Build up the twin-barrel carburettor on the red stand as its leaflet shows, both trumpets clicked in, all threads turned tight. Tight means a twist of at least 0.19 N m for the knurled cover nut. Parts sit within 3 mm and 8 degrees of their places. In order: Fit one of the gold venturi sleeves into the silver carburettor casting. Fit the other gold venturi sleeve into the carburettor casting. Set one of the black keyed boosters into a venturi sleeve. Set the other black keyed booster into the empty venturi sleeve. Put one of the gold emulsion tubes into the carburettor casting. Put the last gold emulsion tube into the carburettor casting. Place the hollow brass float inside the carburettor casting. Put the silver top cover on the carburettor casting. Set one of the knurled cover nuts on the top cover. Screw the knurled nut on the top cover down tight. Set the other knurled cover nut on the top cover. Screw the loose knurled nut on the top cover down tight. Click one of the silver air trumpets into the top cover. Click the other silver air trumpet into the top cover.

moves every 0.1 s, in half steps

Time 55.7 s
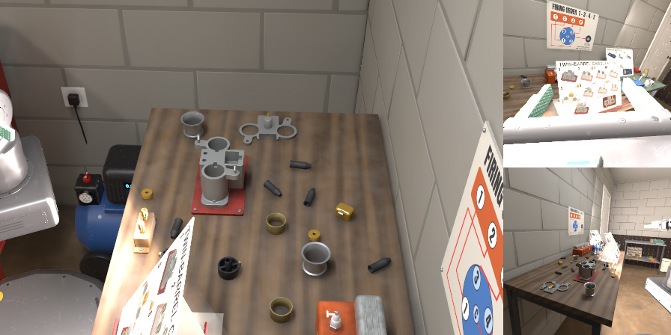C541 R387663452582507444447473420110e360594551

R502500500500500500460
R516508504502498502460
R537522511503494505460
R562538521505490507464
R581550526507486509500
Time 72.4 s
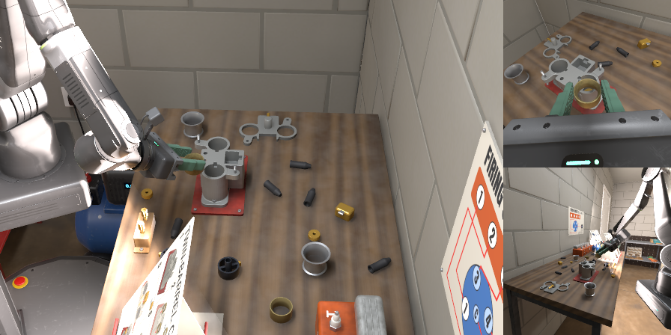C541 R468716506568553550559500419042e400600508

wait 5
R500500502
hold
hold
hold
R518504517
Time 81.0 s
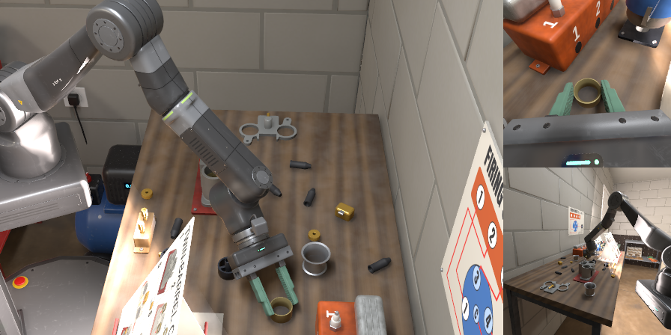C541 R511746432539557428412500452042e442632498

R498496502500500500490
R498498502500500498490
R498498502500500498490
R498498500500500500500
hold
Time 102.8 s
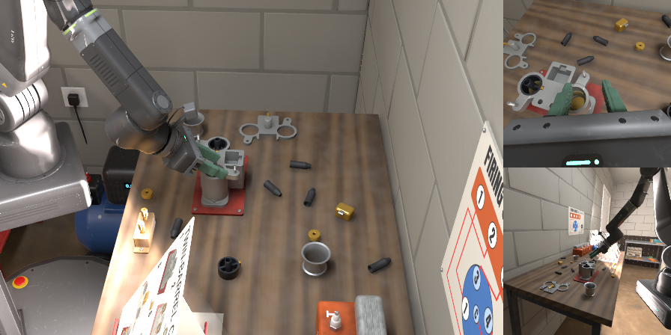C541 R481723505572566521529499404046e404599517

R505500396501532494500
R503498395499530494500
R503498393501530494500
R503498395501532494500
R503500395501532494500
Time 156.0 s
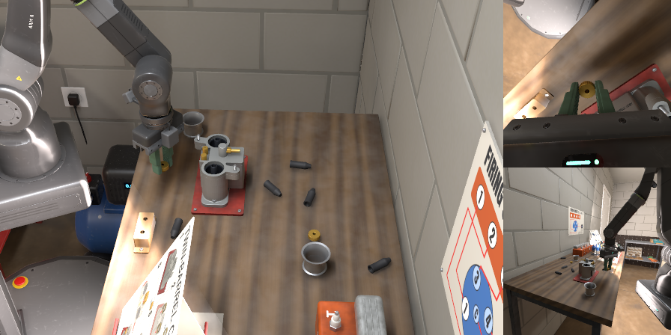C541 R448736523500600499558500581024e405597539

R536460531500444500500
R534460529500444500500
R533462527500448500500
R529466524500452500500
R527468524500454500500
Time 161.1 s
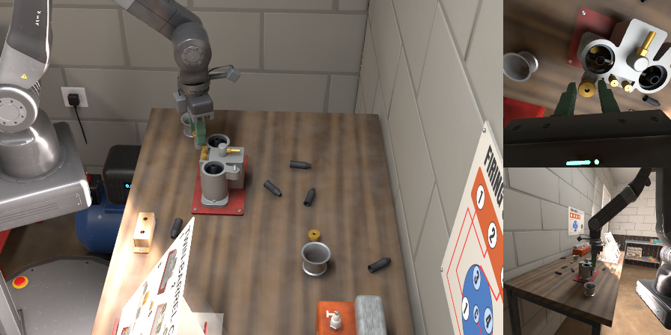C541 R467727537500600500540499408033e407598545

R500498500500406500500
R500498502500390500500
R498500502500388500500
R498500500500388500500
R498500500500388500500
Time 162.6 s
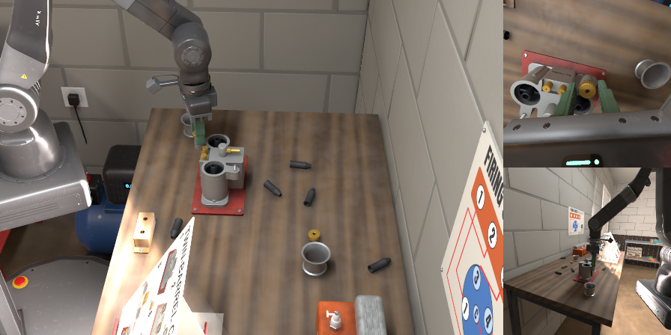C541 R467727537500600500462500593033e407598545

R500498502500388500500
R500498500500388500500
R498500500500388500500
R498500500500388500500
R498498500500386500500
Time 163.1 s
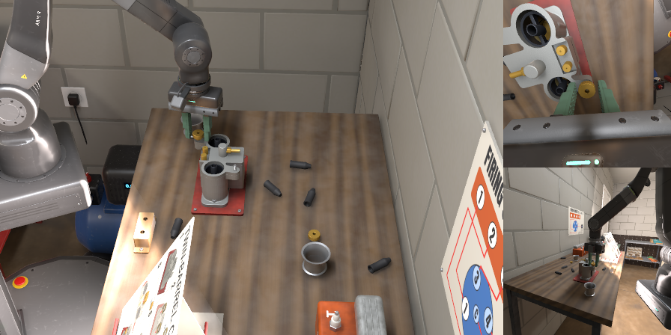C541 R467727537500600500401500514033e407598545

R498498500500386500500
R498498500500388500500
R500500500500388500500
R500500502500388498500
R498498502500388498500
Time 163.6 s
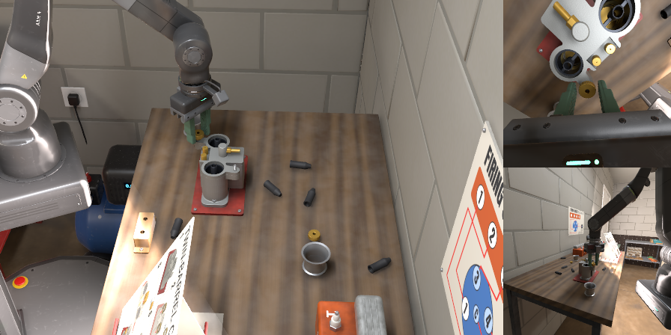C541 R467727537500600500439500421033e407598545

R498498500500388500500
R498500500500396500467
R498500500500436500500
hold
hold
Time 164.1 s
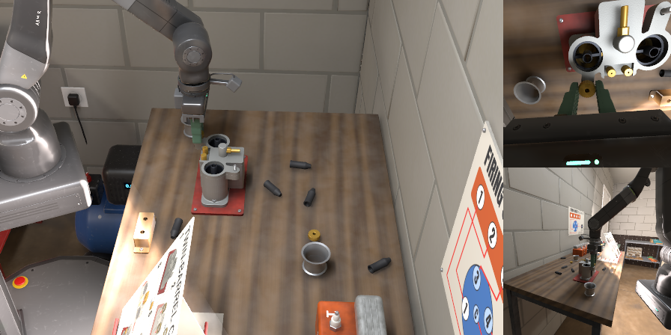C541 R467727537500600500494500400026e407598545

R498498500500510500500
R498498500500546500500
R498498500500586500500
R498498500500606500500
R498498500500610500500
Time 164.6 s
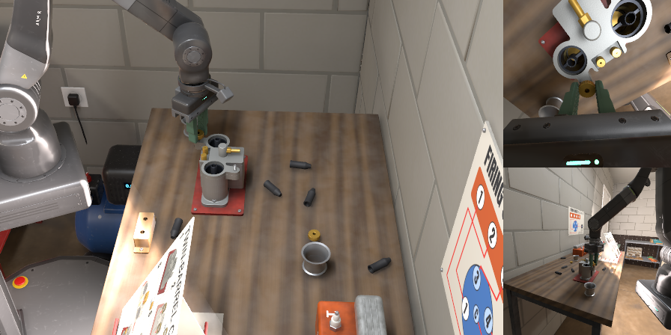C541 R467727537500600500436500423025e407598545

R498498500500612500500
R498498500500612500500
R498498500500612500500
R498498500500612500500
R498498500500612500500
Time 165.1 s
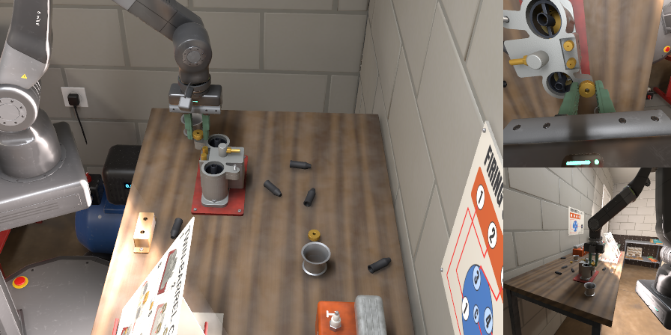C541 R467727537500600500401500517025e407598545

R498498500500612500500
R498498500500612500500
R498498500500614500500
R498498500500614500500
R498498500500612500500
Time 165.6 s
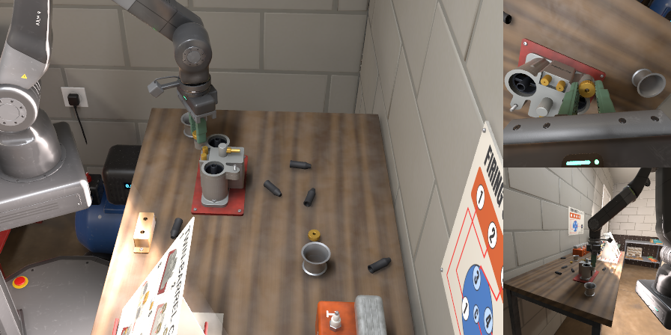C541 R467727537500600500466500594025e407598545

R498498500500612500500
R496498499500612500500
R496498499500612500500
R496498499500612500500
R498498500500612500500
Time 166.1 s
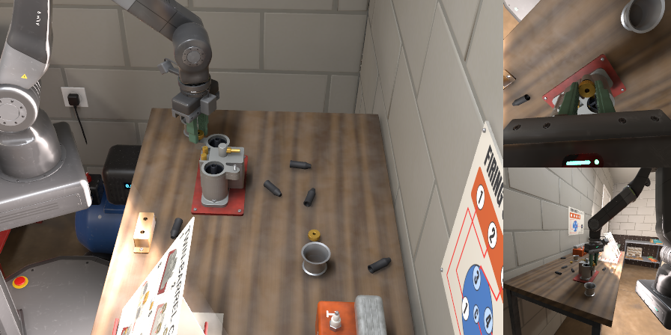C541 R467727537500600500564500577025e407598545

R498498500500612500500
R498498500500612500500
R498498500500612500500
R498498502500614500500
R498498502500614500500
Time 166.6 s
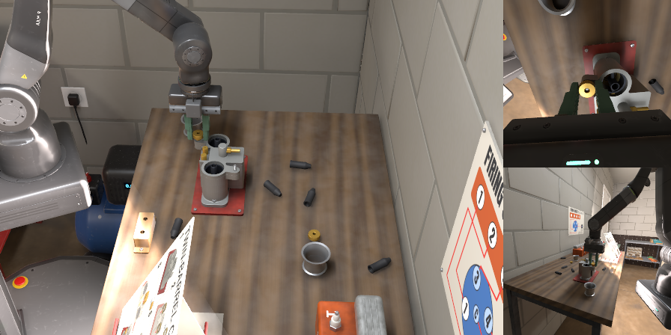C541 R467727537500600500598500482025e407598545

R498498502500612500500
R498498500500612500500
R498498500500612500500
R498498500500604500510
R498498500500566500509
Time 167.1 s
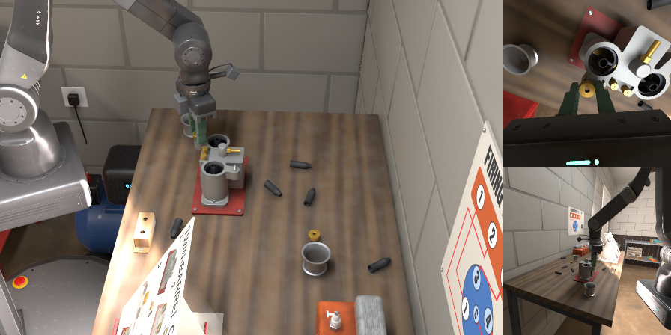C541 R467727537500600500546500411025e407598545

hold
R498498500500504500500
hold
hold
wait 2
R500500500500454500500
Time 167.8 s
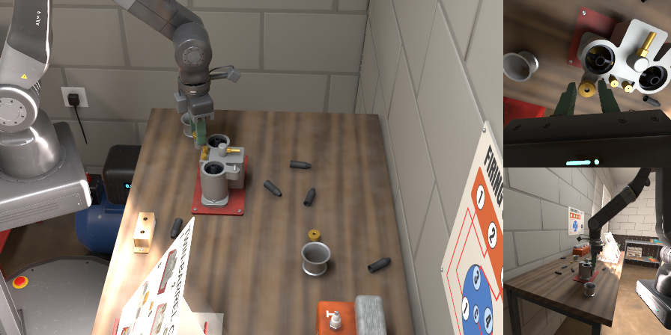C541 R467727537500600500540500408034e407598545

R500500500500406500500
R498500502500388500500
R498498502500388500500
R498498500500388500500
R498498500500388500500
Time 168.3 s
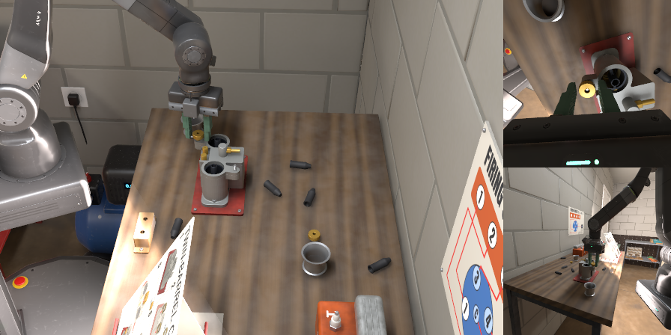C541 R467727537500600500599500487034e407598545

R498500500500388500500
R498500500500388500500
R498500500500388500500
R498498500500388500500
R498498500500388500500
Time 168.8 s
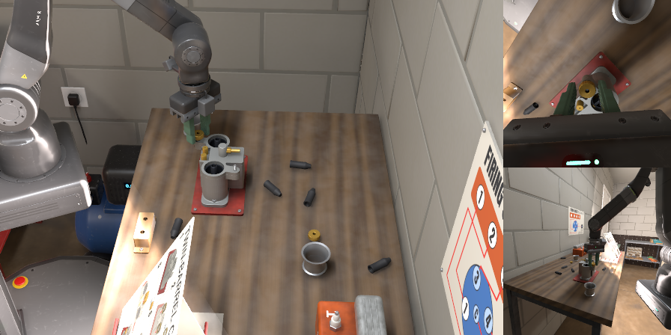C541 R467727537500600500561500579034e407598545

R498498500500388500500
R498500500500388502500
R498500500500388502500
R500500500500388500500
R500498502500388500500
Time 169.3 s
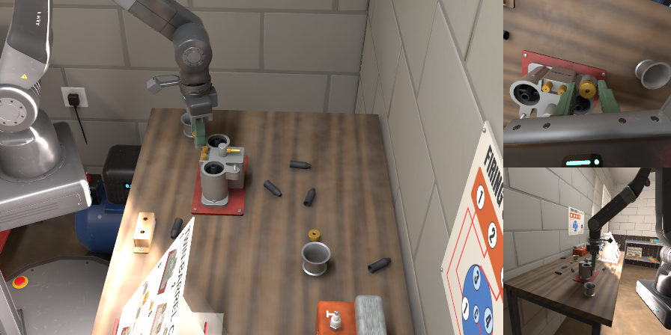C541 R467727537500600500462500593034e407598545

R498498502500388500500
R498498500500388500500
R498498500500388500500
R498500500500388500500
R500500500500388500500
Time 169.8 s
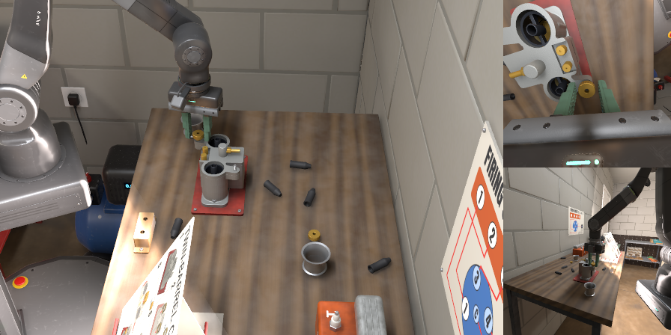C541 R467727537500600500403500524034e407598545

R498500500500388500500
R498498500500388500500
R498498500500388500500
R500498500500388500500
R498500500500388500500
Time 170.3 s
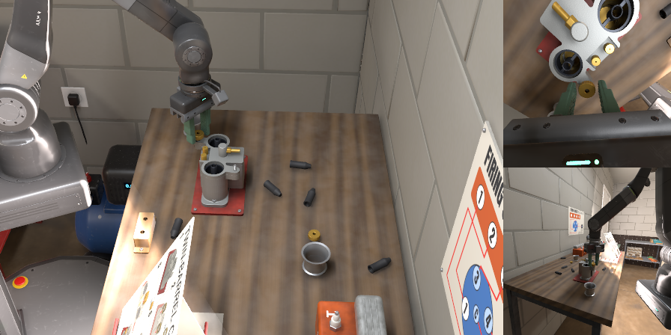C541 R467727537500600500438500421034e407598545

R498500502500388500500
R498498502500396500467
R498498500500436500500
hold
hold
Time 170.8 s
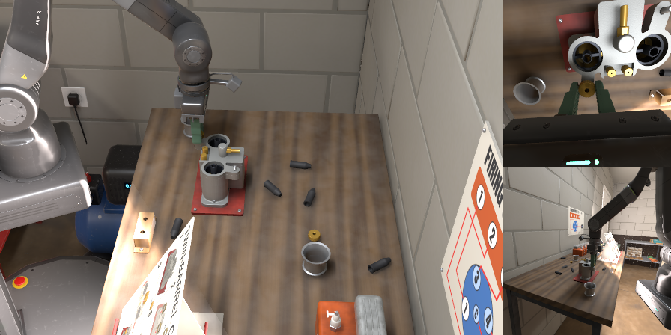C541 R467727537500600499493499400025e407598545

R500500500500510500500
R500500500500546500500
R500500500500586500500
R498500500500606498500
R498500500500610498500
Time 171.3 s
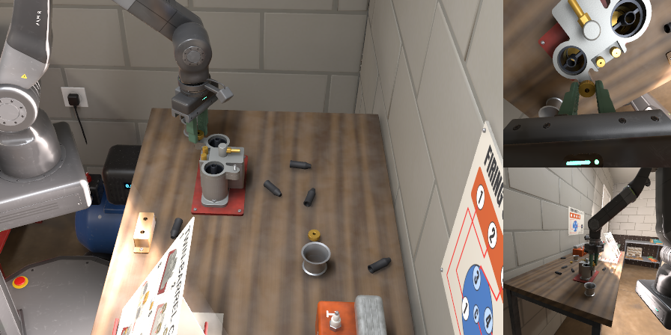C541 R467727537500600500435500424025e407598545

R498500500500612500500
R498500500500612500500
R498500500500612500500
R498500500500612500500
R498500500500614498500
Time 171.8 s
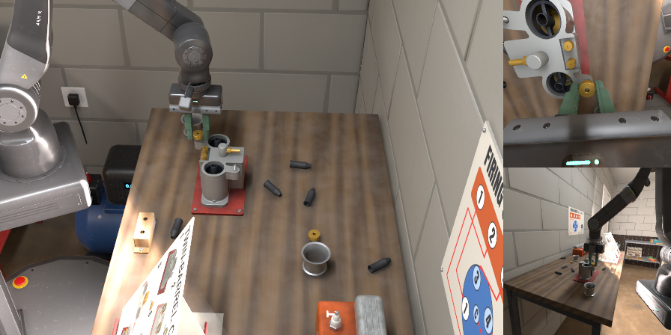C541 R467727537500600500402500518025e407598545

R498500500500614498500
R498500500500612500500
R498500500500612500500
R498500500500612500500
R498500500500612500500
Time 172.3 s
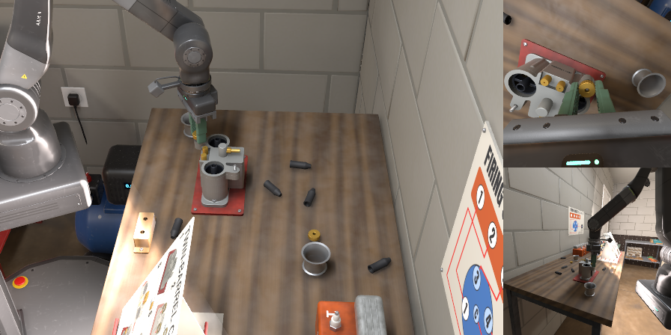C541 R467727537500600500466500594025e407598545

R498500500500612500500
R496500499500612500500
R496500499498612500500
R496500499498612500500
R498500500500612500500
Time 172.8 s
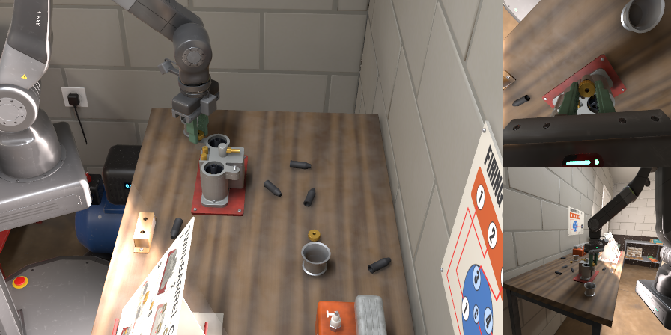C541 R467727537500600500564500576025e407598545

R498500500500612500500
R498500500500614500500
R498500500500614500500
R498500502500612500500
R498500502500612500500
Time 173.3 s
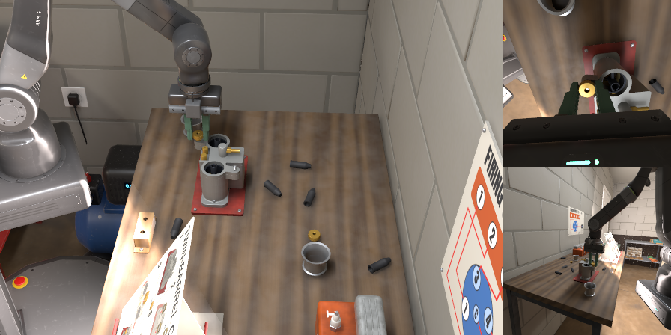C541 R467727537500600500598500482025e407598545

R498500502500612500500
R498500500500612500500
R498500500500612500500
R498500500500606500510
R498500500500566500508
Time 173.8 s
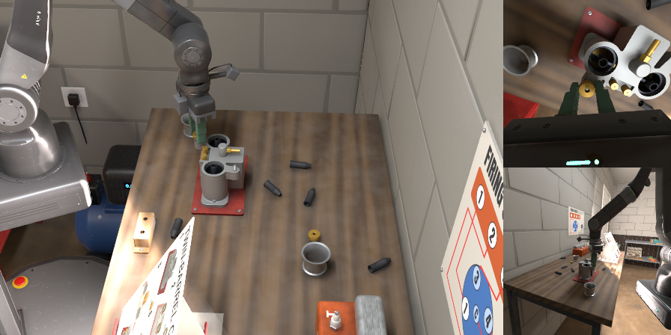C541 R467727537500600500539500408025e407598545

R498500500500524500500
hold
hold
hold
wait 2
R500498500500454500500
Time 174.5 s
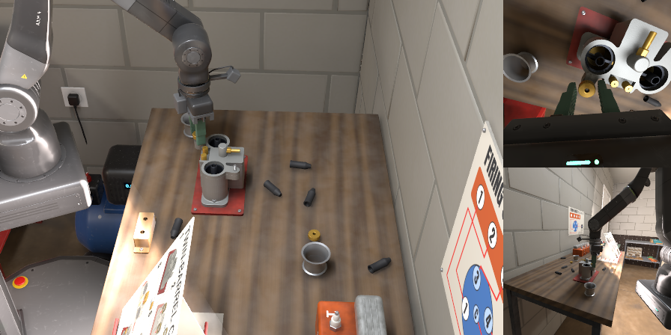C541 R467727537500600500539500408033e407598545

R500498500500406500500
R498498502500388500500
R498500502500388500500
R498500500500388500500
R498500500500388500500
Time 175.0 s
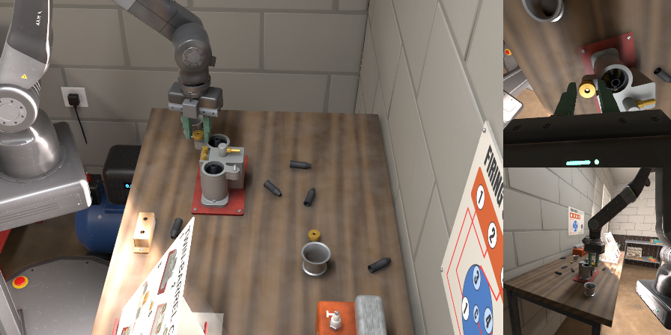C541 R467727537500600500599500486033e407598545

R498498500500388500500
R498498500500388500500
R498498500500388500500
R500500500500388500500
R500500500500388500500
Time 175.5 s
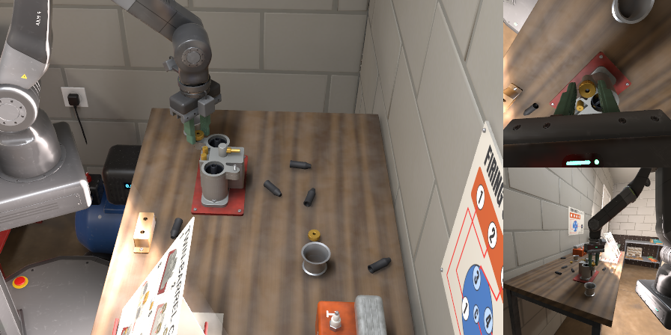C541 R467727537500600500562500579033e407598545

R498500500500388500500
R498498500500388500500
R498498502500388500500
R498498502500388500500
R498500500500388500500
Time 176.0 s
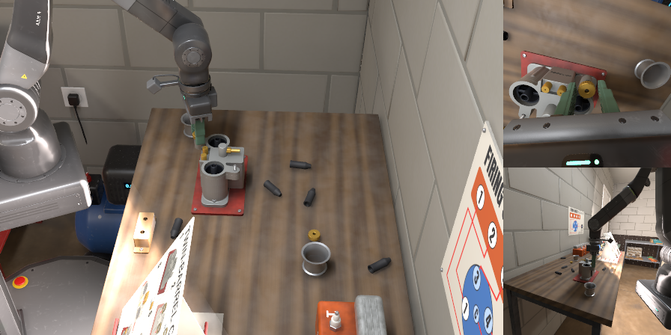C541 R467727537500600500463500593033e407598545

R498500500500388500500
R500498500498388500500
R500498500498388500500
R498500500500388500500
R498500500500388500500
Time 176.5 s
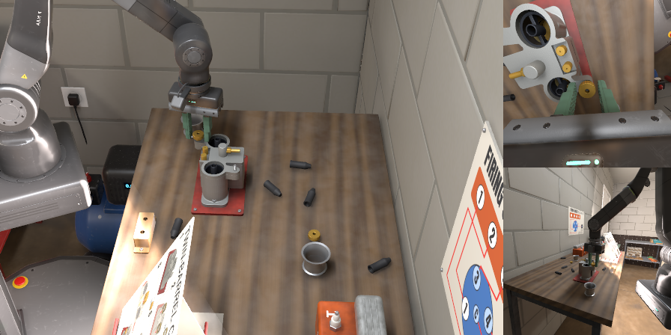C541 R467727537500600500401500514033e407598545

R498498500500388500500
R498498502500388500500
R498498500500388500500
R498500500500386500500
R498500500500388500500
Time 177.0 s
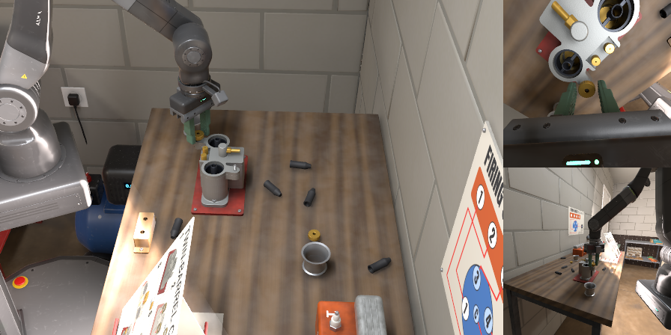C541 R467727537500600500438500421033e407598545

R498500500500388500500
R498498500500396500467
R498498500500436500500
R500498500500478500500
hold
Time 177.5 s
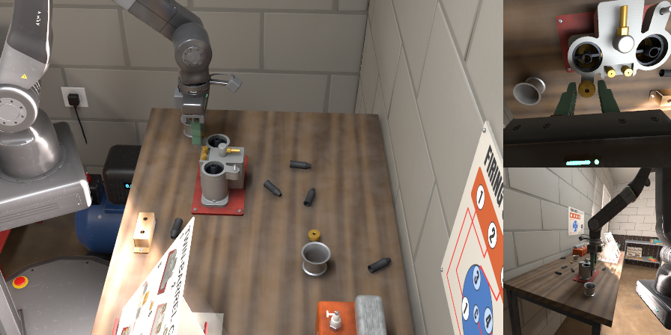C541 R467727537500600500494500400026e407598545

R498500500500510500500
R498500500500546500500
R498500500500586500500
R498500500500606500500
R498500500500610500500
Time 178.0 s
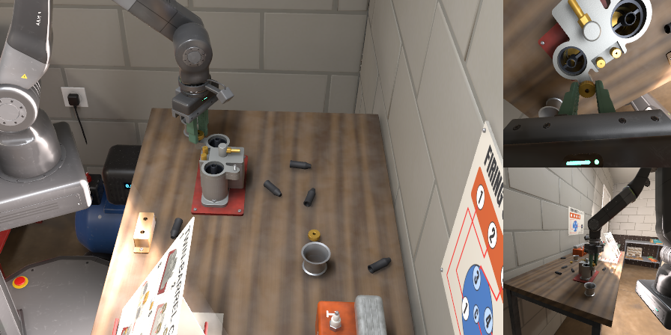C541 R467727537500600500435500424025e407598545

R498500500500612500500
R498500500500612500500
R498500500500612500500
R498500500500612500500
R498500500500614500500
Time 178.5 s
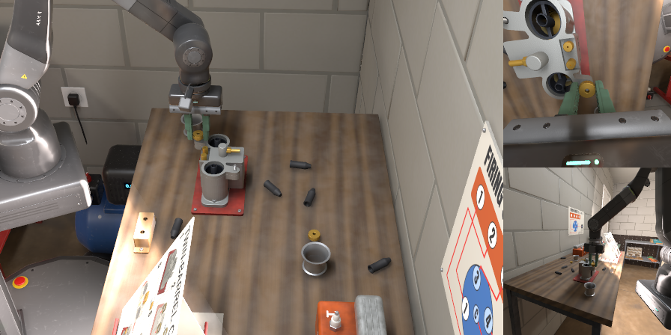C541 R467727537500600500402500518025e407598545

R498500500500614500500
R498500500500612500500
R498500500500612500500
R498500500498612500500
R498500500498612500500
